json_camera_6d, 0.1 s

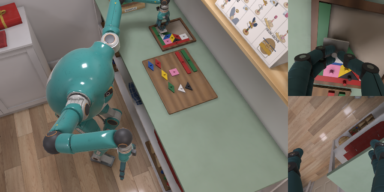R -75 290 1254, 1 57 82, 26 -80 54, 126, tips 0 -75 146, 12 74 147, -12 74 147. L 134 -485 1997, 1 57 82, 88 -39 26, 3, tips 0 11 145, 12 -10 146, -12 -8 146. Base. Camera 1443, -1 -57 -82
{"right": {"position": [-0.075, 0.290, 1.254], "rotation": [-0.964, -0.210, 0.161, 0.264, -0.797, 0.543], "gripper": 0.126, "thumb": [0.000, -0.075, 0.146], "index": [0.012, 0.074, 0.147], "middle": [-0.012, 0.074, 0.147]}, "left": {"position": [0.134, -0.485, 1.997], "rotation": [-0.473, -0.721, 0.506, 0.881, -0.393, 0.263], "gripper": 0.003, "thumb": [0.000, 0.011, 0.145], "index": [0.012, -0.010, 0.146], "middle": [-0.012, -0.008, 0.146]}, "base": [0.000, 0.000, 0.000]}

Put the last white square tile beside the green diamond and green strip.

{"right": {"position": [-0.075, 0.290, 1.254], "rotation": [-0.964, -0.210, 0.161, 0.264, -0.796, 0.544], "gripper": 0.126, "thumb": [0.000, -0.075, 0.146], "index": [0.012, 0.074, 0.147], "middle": [-0.012, 0.074, 0.147]}, "left": {"position": [0.127, -0.506, 2.019], "rotation": [-0.477, -0.721, 0.502, 0.879, -0.399, 0.262], "gripper": 0.001, "thumb": [0.000, 0.010, 0.144], "index": [0.012, -0.009, 0.146], "middle": [-0.012, -0.008, 0.146]}, "base": [0.000, 0.000, 0.000]}
